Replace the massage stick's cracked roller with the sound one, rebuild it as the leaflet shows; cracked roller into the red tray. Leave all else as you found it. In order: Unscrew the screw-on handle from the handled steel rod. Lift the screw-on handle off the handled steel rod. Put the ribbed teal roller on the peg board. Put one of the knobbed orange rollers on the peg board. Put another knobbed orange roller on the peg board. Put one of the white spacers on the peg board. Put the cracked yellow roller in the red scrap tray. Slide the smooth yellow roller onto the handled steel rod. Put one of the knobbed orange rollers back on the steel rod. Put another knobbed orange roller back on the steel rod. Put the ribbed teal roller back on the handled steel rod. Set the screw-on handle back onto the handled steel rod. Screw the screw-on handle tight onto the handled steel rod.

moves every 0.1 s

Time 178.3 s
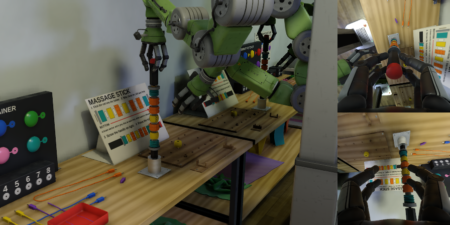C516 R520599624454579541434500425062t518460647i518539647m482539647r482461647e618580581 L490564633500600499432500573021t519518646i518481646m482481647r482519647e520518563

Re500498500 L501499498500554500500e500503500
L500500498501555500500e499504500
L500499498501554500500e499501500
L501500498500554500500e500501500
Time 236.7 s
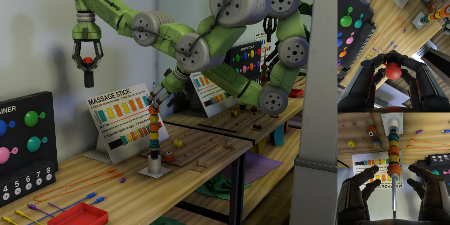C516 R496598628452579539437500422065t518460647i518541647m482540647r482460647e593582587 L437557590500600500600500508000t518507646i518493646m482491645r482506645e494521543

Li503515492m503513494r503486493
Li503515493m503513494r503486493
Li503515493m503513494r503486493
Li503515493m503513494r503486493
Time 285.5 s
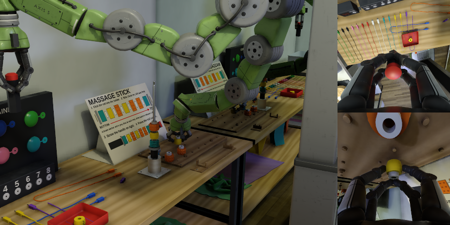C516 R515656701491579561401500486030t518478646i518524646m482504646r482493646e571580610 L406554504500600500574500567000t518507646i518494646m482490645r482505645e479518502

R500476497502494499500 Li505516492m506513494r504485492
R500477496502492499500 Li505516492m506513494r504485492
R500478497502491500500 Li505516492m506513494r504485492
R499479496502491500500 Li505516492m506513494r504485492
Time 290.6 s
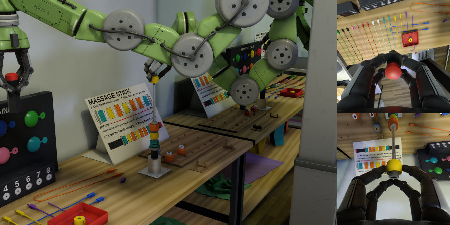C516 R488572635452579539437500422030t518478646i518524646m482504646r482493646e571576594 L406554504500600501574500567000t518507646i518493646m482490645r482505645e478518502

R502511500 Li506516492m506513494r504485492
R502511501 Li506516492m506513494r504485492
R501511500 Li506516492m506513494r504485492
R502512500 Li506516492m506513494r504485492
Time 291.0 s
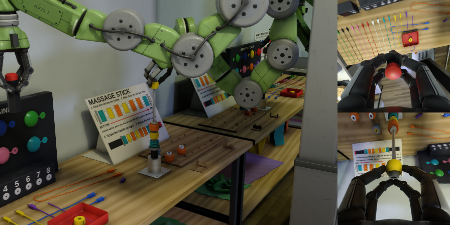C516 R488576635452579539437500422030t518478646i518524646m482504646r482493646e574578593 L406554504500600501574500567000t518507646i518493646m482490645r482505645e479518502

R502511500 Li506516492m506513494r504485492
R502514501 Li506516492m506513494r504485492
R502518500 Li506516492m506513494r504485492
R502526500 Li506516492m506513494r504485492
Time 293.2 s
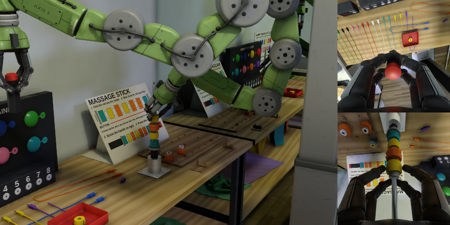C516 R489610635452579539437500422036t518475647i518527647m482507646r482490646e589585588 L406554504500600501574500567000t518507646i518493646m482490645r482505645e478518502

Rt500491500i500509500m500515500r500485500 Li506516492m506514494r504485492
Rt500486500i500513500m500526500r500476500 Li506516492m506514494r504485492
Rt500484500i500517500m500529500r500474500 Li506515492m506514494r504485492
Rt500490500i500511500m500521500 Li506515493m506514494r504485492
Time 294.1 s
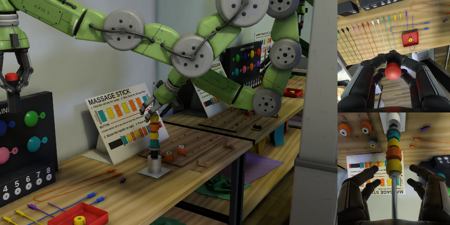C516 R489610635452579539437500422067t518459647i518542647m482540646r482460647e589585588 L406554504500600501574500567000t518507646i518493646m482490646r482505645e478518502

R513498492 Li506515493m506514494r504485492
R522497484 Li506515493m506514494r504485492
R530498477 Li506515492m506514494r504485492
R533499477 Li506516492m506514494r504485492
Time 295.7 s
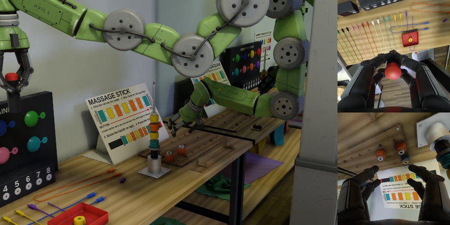C516 R518634656467579552415500447065t518460647i518541647m482540646r482460647e603585581 L406554504500600501574500567000t518507646i518493646m482490646r482505645e478518502

R511528540500511500500 Li506515492m506514494r504485492
R508530535500509500500 Li506515493m506514494r504485492
R505532529501506500500 Li506515493m506514494r504485492
R502528520501503500500 Li506515493m506514494r504485492
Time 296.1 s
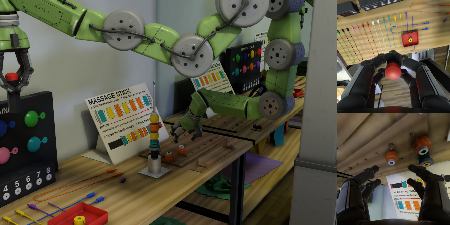C516 R521647671474579556409500458065t518460647i518541647m482540646r482460647e595586586 L406554504500600501574500567000t518507646i518493646m482490646r482505645e478518502

R500521510 Li506515492m506514494r504485492
R499511504 Li506515492m506514494r504485492
R500504501 Li506515492m506514494r504485492
R501500501 Li506515493m506514494r504485492
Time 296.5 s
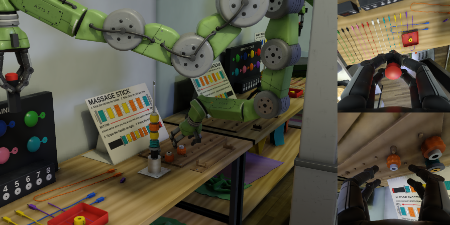C516 R521653674474579556409500458065t518460647i518541647m482540646r482460647e593586588 L406554504500600500574500567000t518507646i518493646m482490646r482505645e478518502

Li506515493m506514494r504485492
R501500500 Li506515493m506514494r504485492
Li506515493m506514494r504485492
Li506515493m506514494r504485492
Li506515493m506514494r504485492
Li506515492m506514494r504485492
Li506515492m506514494r504485492
Li506515493m506514494r504485492
Li506515493m506514494r504485492
R500500500 Li506515493m506514494r504485492
Li506515493m506514494r504485492
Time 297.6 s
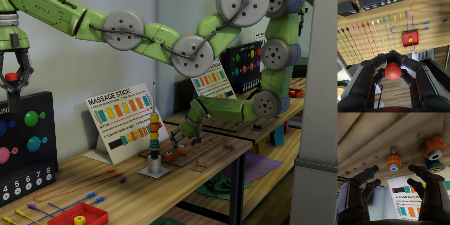C516 R520653674474579556409500458065t518460647i518541647m482540646r482460647e593586588 L406554504500600500574500567000t518507646i518493646m482490646r482505645e478518502

R501499500 Li506515493m506514494r504485492
Li506515493m506514494r504485492
R501501501t500504500i500496500m500496500r500504500 Li506515493m506514494r504485492
R499506504t500505500i500495500m500495500r500505500 Li506515492m506514494r504485492
R497512508t500505500i500495500m500495500r500505500 Li506515492m506514494r504485492
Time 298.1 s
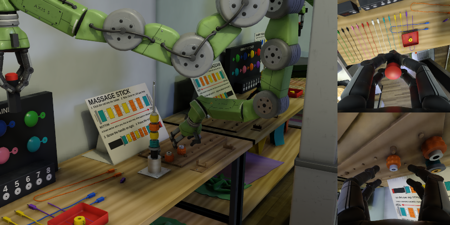C516 R520654675474579556409500458059t518463647i518538647m482538646r482462647e592586589 L406554504500600501574500567000t518507646i518493646m482490646r482505645e478518502

R495516511t500505500i500495500m500495500r500505500 Li506515493m506514494r504485492
R495516511t500505500i500495500m500495500r500505500 Li506515493m506514494r504485492
R497512508t500505500i500495500m500495500r500505500 Li506515493m506514494r504485492
R499506505t500505500i500494500m500495500r500505500 Li506515493m506514494r504485492
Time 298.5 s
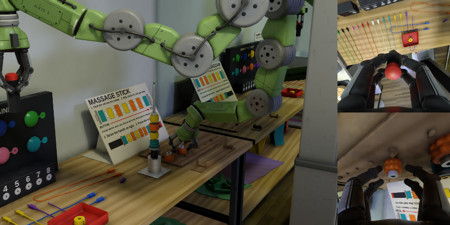C516 R518661679474579556409500458048t518469647i518533647m482532647r482468647e587586593 L406554504500600500574500567000t518507646i518493646m482490646r482505645e478518502

Rt500505500i500494500m500495500r500505500 Li506515493m506514494r504485492
R502500500t500505500i500494500m500495500r500505500 Li506515493m506514494r504485492
Rt500505500i500494500m500495500r500505500 Li506515493m506514494r504485492
Rt500501500i500499500m500495500r500505500 Li506515493m506514494r504485492
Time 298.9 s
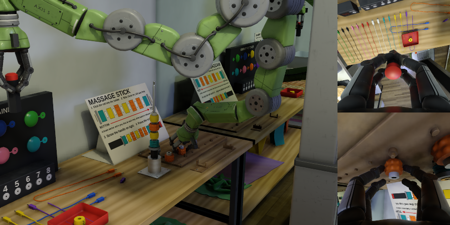C516 R518661679474579556409500458037t518474647i518527647m482526647r482474647e587586594 L406554504500600501574500567000t518507646i518493646m482490646r482505645e479518502

Ri500499499m500495500r500505500 Li506515493m506514494r504485492
Rm500495500r500505500 Li506515493m506514494r504485492
Rm500495500r500505500 Li506515493m506514494r504485492
Rm500495500r500505500 Li506515493m506514494r504485492
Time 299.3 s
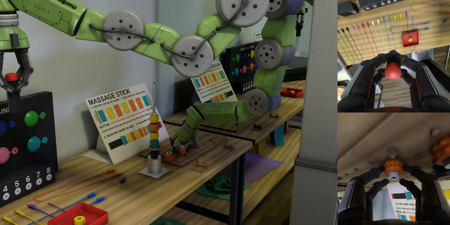C516 R518661679474579556409500458038t518473647i518528647m482520647r482480647e587586594 L406554504500600500574500567000t518507646i518493646m482490646r482505645e478518502

Ri500499500m500495500r500505500 Li506516492m506514493r504485492
Rm500495500r500505500 Li506516492m506514493r504485492
Rm500495500r500505500 Li506515493m506514494r504485492
Ri500499500m500495500r500505500 Li506515492m506514494r504485492
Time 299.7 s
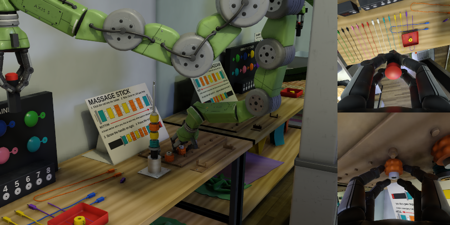C516 R518661679474579556409500458038t518473647i518528647m482514647r482486647e587586594 L406554504500600500574500567000t518507646i518493646m482491645r482505645e478518502

Rm500495500r500505500 Li506515492m506514494r504485492
Rm500495500r500505500 Li506515492m506514494r504485492
Rm500495500r500505500 Li506515493m506514494r504485492
Rm500495500r500506500 Li506515493m506514494r504485492
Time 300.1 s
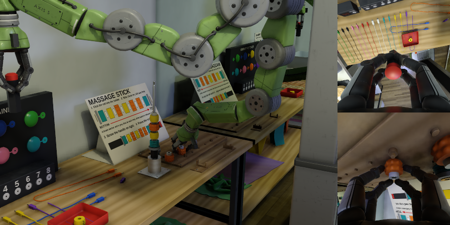C516 R518661679474579556409500458038t518473647i518528647m482509647r482491647e587586594 L406554504500600500574500567000t518507646i518493646m482490645r482505645e478518502

Rt500503499i500497499m500498499r500502499 Li506515493m506514494r504485492
Rt500506498i500492498m500494497r500506497 Li506515493m506514494r504485492
R501498500t500509497i500487496m500490494r500510494 Li506515493m506514494r504485492
R501492500t500510497i500485496m500488494r500512494 Li506515493m506514494r504485492
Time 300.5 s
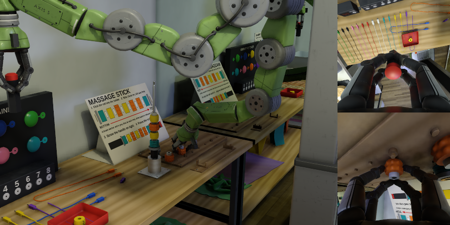C516 R518661679474579556409500458036t518475646i518527646m482506646r482494646e587586594 L406554504500600500574500567000t518507646i518493646m482490646r482505645e478518502

R500482500 Li506515493m506514494r504485492
R500470498501500501500 Li506515493m506514494r504485492
R499459495503499502500 Li506515492m506514493r504485492
R497452492504498502500 Li506515492m506514493r504485492
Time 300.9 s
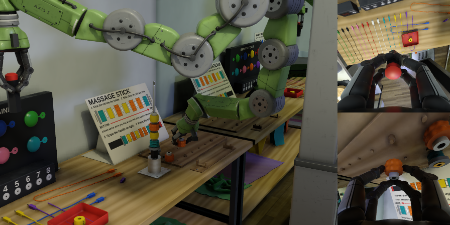C516 R517649678473577558409500458035t518475646i518526646m482506645r482494646e590586590 L406554504500600500574500567000t518507646i518493646m482490645r482505645e478518502

R495448491503497502500 Li506515493m506514494r504485492
R493446489502497501500 Li506515493m506514494r504485492
R492447487501496500500 Li506515493m506514494r504485492
R491448486500496500500 Li506515493m506514494r504485492
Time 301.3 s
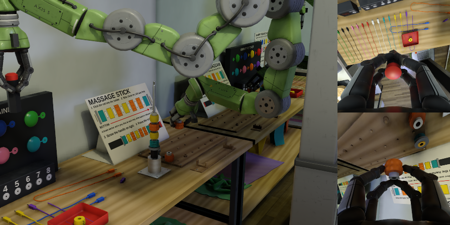C516 R514627673469575559412500453035t518475646i518526646m482506645r482494646e593586587 L406554504500600500574500567000t518507646i518493646m482490645r482505645e478518502

R491448486500496500500 Li506515493m506514494r504485492
R491447485500495500500 Li506515493m506514494r504485492
R491447485500495500500 Li506515493m506514494r504485492
R491447486500495500500 Li506515493m506514494r504485492
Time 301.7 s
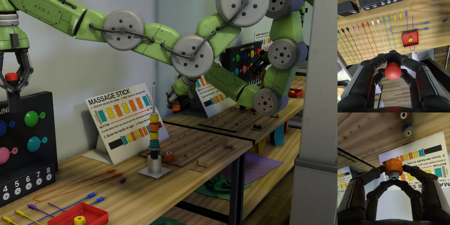C516 R510604667465574557415500448035t518475646i518526646m482506645r482494646e591584589 L406554504500600500574500567000t518507646i518493646m482490646r482505645e478518502

R491447486499496499500 Li506515492m506514493r504485492
R490448485499496499500 Li506515492m506514493r504485492
R489448484500496500500 Li506515493m506514494r504485492
R489451482500496500500e473490513 Li506515493m506514494r504485492
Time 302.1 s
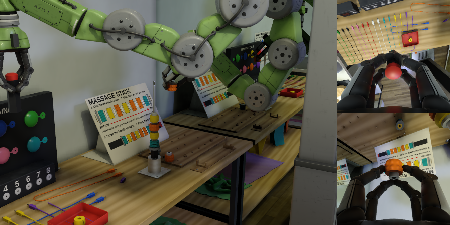C516 R505582660462575554418500442035t518475646i518526646m482506645r482494646e583581593 L406554504500600500574500567000t518507646i518493646m482491645r482505645e478518502

R488456480500496500500e472490512 Li506515493m506514494r504485492
R488467482499495500500 Li506515493m506514494r504485492
R489478483499495499500 Li506515493m506514494r504485492
R488484482499492498500 Li506515493m506514494r504485492
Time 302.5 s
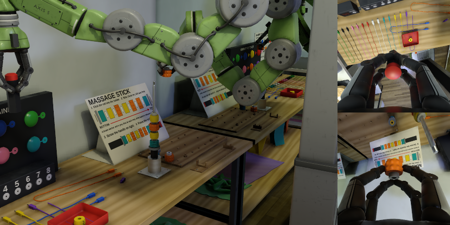C516 R500568652458575551422500437035t518475646i518526646m482506645r482494646e574577597 L406554504500600500574500567000t518507646i518493646m482490646r482505645e479518502

R487488479498490498500 Li506515493m506514494r504485492
R487492478498490498500 Li506515493m506514494r504485492
R486496477498491499500 Li506515492m506514493r504485492
R485500476498492499500 Li506516492m506514493r504485492
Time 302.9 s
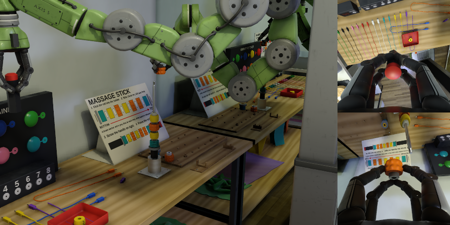C516 R493564642454577543432501427035t518475646i518526646m482506645r482494646e570574596 L406554504500600500574500567000t518507646i518493646m482490645r482505645e479518502

R487505478498493499500 Li506515493m506514494r504485492
R491509484 Li506515493m506514494r504485492
R496510491500498500500 Li506515493m506514494r504485492
R499506496 Li506515493m506514494r504485492
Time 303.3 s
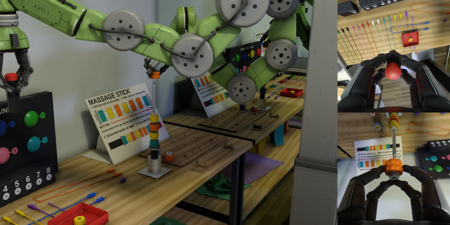C516 R489567635452579539437500423035t518475646i518526646m482506645r482494646e569575595 L406554504500600501574500567000t518507646i518493646m482490645r482505645e479518502

Li506515492m506514494r504485492
R502500500 Li506515492m506514494r504485492
Li506515493m506514494r504485492
Li506515493m506514494r504485492
Li506515493m506514494r504485492
Li506515493m506514494r504485492
Li506515493m506514494r504485492
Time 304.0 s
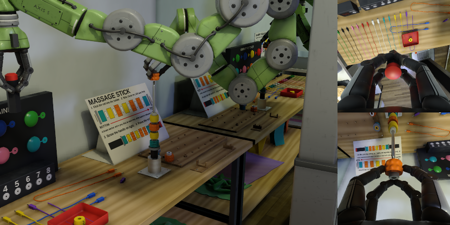C516 R488568634452579539437500422035t518475646i518526646m482506645r482494646e570575594 L406554504500600501574500567000t518507646i518493646m482490646r482505645e478518502

Li506515493m506514494r504485492
Li506515492m506514493r504485492
Li506515492m506514493r504485492
R502499501 Li506515493m506514494r504485492
Li506515493m506514494r504485492
Li506515493m506514494r504485492
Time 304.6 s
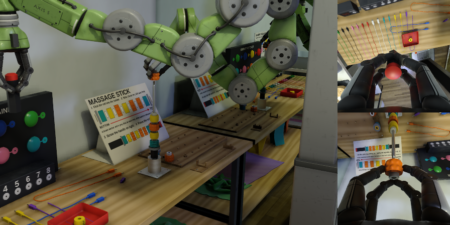C516 R488568634452579539437500422035t518475646i518526646m482506645r482494646e570575594 L406554504500600501574500567000t518507646i518493646m482490645r482505645e478518502

Li506515493m506514494r503485492
Li506515493m506514494r503485492
R502502501 Li506515493m506514494r503485492
R501505501 Li506515493m506514494r503485492
R501507501 Li506515492m506514493r503485492
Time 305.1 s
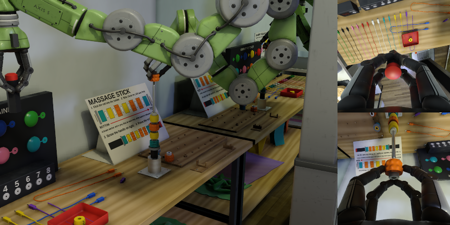C516 R488570635452579539437500422035t518475646i518526646m482506645r482494646e570576594 L406554504500600501574500567000t518507646i518493646m482490646r482505645e479518502

R501509501 Li506515492m506514493r503485492
R502511501 Li506515493m506514494r503485492
R502512500 Li506515493m506514494r503485492
R502511500 Li506515493m506514494r503485492
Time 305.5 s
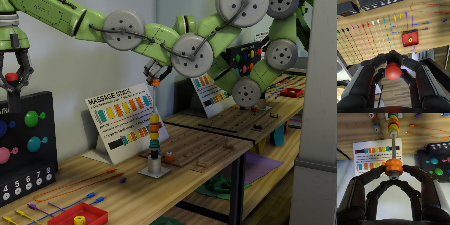C516 R488575635452579539437501422035t518475646i518526646m482506645r482494646e573578593 L406554504500600501574500567000t518507646i518493646m482490645r482505645e478518502

R502511500 Li506515493m506514494r503485492
R502511500 Li506515493m506514494r503485492
R502512500 Li506515493m506514494r503485492
R501514500 Li506515493m506514494r503485492
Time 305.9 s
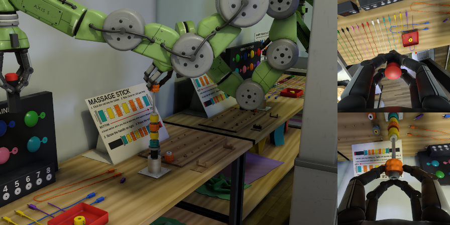C516 R488580635452579539437501422035t518475646i518526646m482506645r482494646e575579593 L406554504500600501574500567000t518507646i518493646m482490646r482505645e478518502

R501518500 Li506515493m506514494r503485492
R502525501 Li506515492m506514493r503485492
R502533501 Li506516492m506514493r503485492
R502535500 Li506515493m506514494r503485492
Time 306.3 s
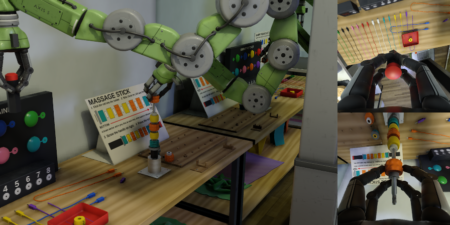C516 R488593635452579539437501422035t518475646i518526646m482506645r482494646e581582591 L406554504500600501574500567000t518507646i518493646m482491645r482505645e478518502

R502531500 Li506515493m506514494r503485492
R502522500 Li506515493m506514494r503485492
R501513500 Li506515492m506514494r503485492
R501506500 Li506515492m506514494r503485492
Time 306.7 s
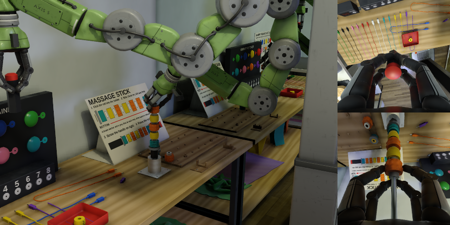C516 R488601635452579539437501422035t518475646i518526646m482506645r482494646e586584589 L406554504500600500574500567000t518507646i518493646m482490645r482505645e478518502

Li506515493m506514494r503485492
R502500501 Li506515493m506514494r503485492
Li506515493m506514494r503485492
Rt500509498i500488497m500490496r500510495 Li506515493m506514494r503485492
Rt500504499i500495499m500496498r500504498 Li506515493m506514494r503485492
Rt500499500i500501500m500501500r500499500 Li506515493m506514494r503485492
Rt500499500 Li506515492m506514493r503485492
Rt500498500i500501500m500502500r500499500 Li506515492m506514493r503485492
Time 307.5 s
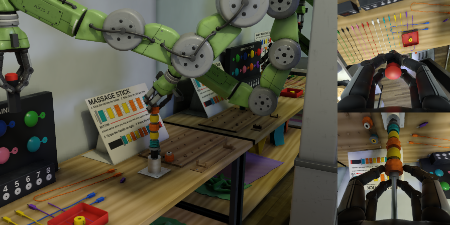C516 R488601635452579539437501422038t518474646i518528646m482507646r482493646e586584589 L406554504500600501574500567000t518507646i518493646m482490645r482505645e478518502

Rt500498500i500502500m500502500r500498500 Li506515493m506514494r503485492
Rt500496500i500504500m500504500r500496500 Li506515493m506514494r503485492
Rt500491500i500509500m500515500r500484500 Li506515493m506514494r503485492
Rt500486500i500514500m500526501r500474501 Li506515493m506514494r503485492
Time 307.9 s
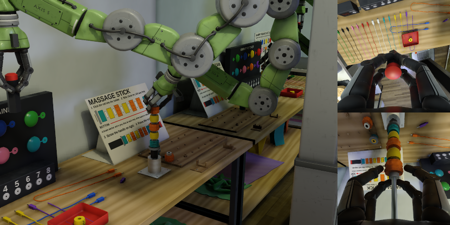C516 R488601635452579539437501422047t518469646i518532646m482513646r482487646e586584589 L406554504500600501574500567000t518507646i518493646m482490645r482505645e478518502

Rt500486500i500515500m500527501r500472501 Li506515493m506514494r503485492
Rt500492500i500509500r500481500 Li506515493m506514494r503485492
Rt500499500i500502500 Li506515493m506514494r503485492
Rt500502500i500498500m500504500 Li506515492m506514493r503485492
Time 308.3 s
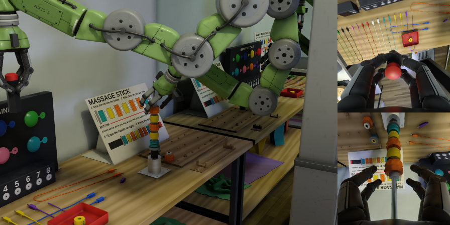C516 R488601635452579539437501422073t518456647i518545646m482539647r482461647e586584589 L406554504500600501574500567000t518507646i518493646m482490646r482505645e478518502

Rt500503500i500496500 Li506515492m506514493r503485492
Li506515493m506514494r503485492
R506500496 Li506515493m506514494r503485492
R513499491t500501500 Li506515493m506514494r503485492
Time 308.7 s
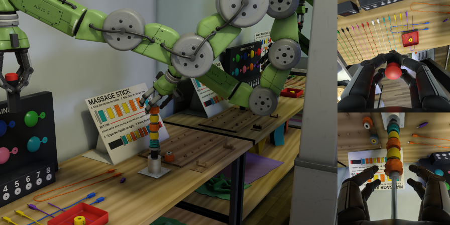C516 R488601635452579539437501422067t518459647i518541646m482540647r482460646e587584589 L406554504500600500574500567000t518507646i518493646m482491645r482505645e478518502

R524498484 Li506515493m506514494r503485492
R533498477 Li506515493m506514494r503485492
R536504480499501500500 Li506515493m506514494r503485492
R534512489499502500500 Li506515493m506514494r503485492
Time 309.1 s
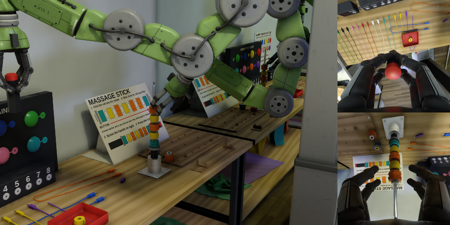C516 R501602626452579539437500423066t518459647i518541646m482540647r482460646e600584585 L406554504500600501574500567000t518507646i518493646m482490646r482505645e478518502

R530524502500504500500 Li506515493m506514494r503485492
R526534515500506500500 Li506515492m506514493r503485492
R520539524500508500500 Li506515492m506514493r503485492
R515542527500508500500 Li506515493m506514494r503485492
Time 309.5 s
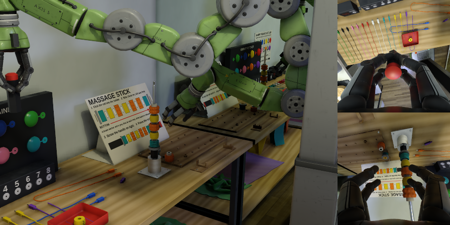C516 R512615631456579543431500428066t518459647i518541646m482540647r482460646e611583581 L406554504500600501574500567000t518507646i518493646m482491645r482505645e478518502

R508542528500507500500 Li506515493m506514494r503485492
R502542529500507500500 Li506515493m506514494r503485492
R496542530500507501500 Li506515493m506514494r503485492
R491541531501507501500 Li506515493m506514494r503485492
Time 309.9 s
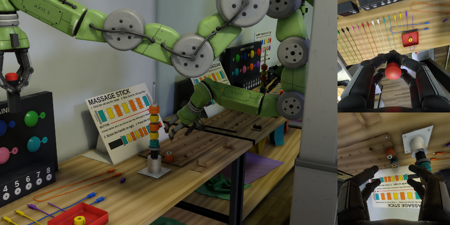C516 R513631642460579546424500435066t518459647i518541646m482540647r482460646e607585580 L406554504500600501574500567000t518507646i518493646m482490645r482505645e478518502

R489540528501506500500 Li506515493m506514494r503485492
R490539523500504500500 Li506515493m506514494r503485492
R493532516500502500500 Li506515492m506514494r503485492
R495522509 Li506515492m506514493r503485492
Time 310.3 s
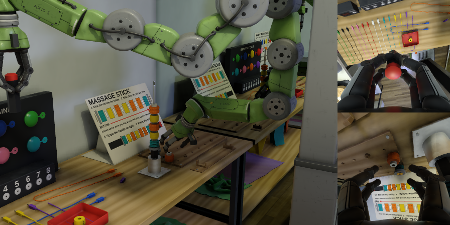C516 R509648653463579549420500441066t518459647i518541646m482540647r482460646e598586585 L406554504500600500574500567000t518507646i518493646m482490646r482505645e478518502

R498512504 Li506515493m506514494r503485492
R500504502 Li506515493m506514494r503485492
R501501500 Li506515493m506514494r503485492
Li506515493m506514494r503485492
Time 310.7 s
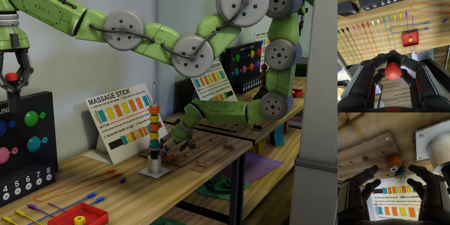C516 R508653654464579550419500441066t518459647i518541646m482540647r482460646e596587586 L406554504500600501574500567000t518507646i518493646m482490645r482505645e478518502

Li506515493m506514494r503485492
Li506515493m506514494r503485492
R501500501 Li506515492m506514493r503485492
Li506515492m506514493r503485492
Rt500501500i500499500m500499500r500501500 Li506515493m506514494r503485492
R499503502t500505500i500495500m500495500r500505500 Li506515493m506514494r503485492
